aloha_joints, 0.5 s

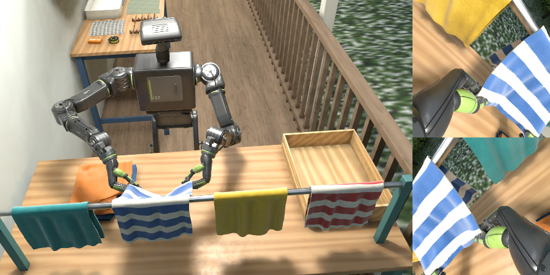R joints 88 45 -86 91 74 -42 123, 638 -109 1038, 28 89 -37, 71 -45 -54, 0, tips 15 40 126, 21 53 126, 5 50 127, -13 47 122, -27 49 109. L joints 49 15 -17 92 40 -83 99, 635 90 1034, 29 -88 -37, -70 -46 55, 0, tips 15 -39 125, 21 -52 126, 5 -51 127, -13 -47 122, -28 -49 109. Torso joints 393. Base. Camera 1599 155 2119, -75 2 -66, 5 100 -3
[0.850, 0.264, -0.293, 1.609, 0.695, -1.445, 1.725, 0.00, 0.015, -0.039, 0.125, 0.021, -0.052, 0.126, 0.005, -0.051, 0.127, -0.013, -0.047, 0.122, -0.028, -0.049, 0.109, 1.530, 0.792, -1.495, 1.591, 1.295, -0.737, 2.153, 0.00, 0.015, 0.040, 0.126, 0.021, 0.053, 0.126, 0.005, 0.050, 0.127, -0.013, 0.047, 0.122, -0.027, 0.049, 0.109, 0.393, 0.000, 0.000, 0.000]

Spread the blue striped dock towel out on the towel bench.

[0.959, 0.245, -0.245, 1.690, 0.722, -1.660, 1.913, 0.00, 0.020, -0.080, 0.102, 0.019, -0.029, 0.114, 0.005, -0.035, 0.119, -0.013, -0.047, 0.121, -0.028, -0.049, 0.109, 1.639, 0.830, -1.432, 1.672, 1.394, -0.896, 2.283, 0.00, 0.021, 0.083, 0.102, 0.018, 0.030, 0.115, 0.005, 0.036, 0.119, -0.013, 0.047, 0.122, -0.028, 0.049, 0.109, 0.392, 0.000, 0.000, 0.001]
